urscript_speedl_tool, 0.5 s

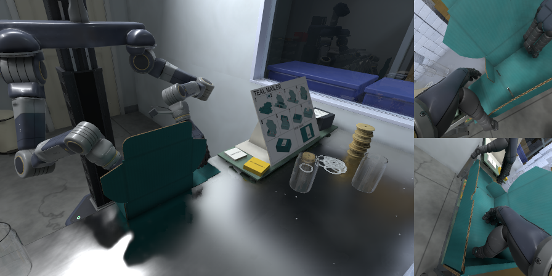R -198 508 540, 7 99 -16, 93 -1 36, 74, tips 13 4 124, 20 94 125, 4 90 125, -13 93 121, -27 91 109. L -47 472 695, 0 100 0, -63 0 77, 96, tips 15 19 119, 21 -113 120, 4 -114 122, -12 -114 117, -28 -111 97. Base. Camera 1275, 2 49 87, 100 -5 0

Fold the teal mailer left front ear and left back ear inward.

speedl(in_tool([0.000, 0.000, 0.000, 0.00, 0.00, -0.01]), a=5) # right
rq_move(62) # right
set_thumb([0.000, -0.002, 0.000]) # right
set_index([-0.002, 0.003, 0.000]) # right
set_middle([0.000, 0.002, 0.000]) # right
set_ring([0.000, 0.000, 0.000]) # right
set_little([0.000, 0.000, 0.000]) # right
speedl(in_tool([-0.002, -0.001, 0.014, 0.00, 0.00, 0.00]), a=5) # left
rq_move(0) # left
set_thumb([0.000, 0.000, 0.000]) # left
set_index([0.000, 0.000, 0.000]) # left
set_middle([0.000, 0.000, 0.000]) # left
set_ring([0.000, 0.000, 0.000]) # left
set_little([0.000, 0.000, 0.000]) # left
set_base([0.000, 0.000, 0.000])
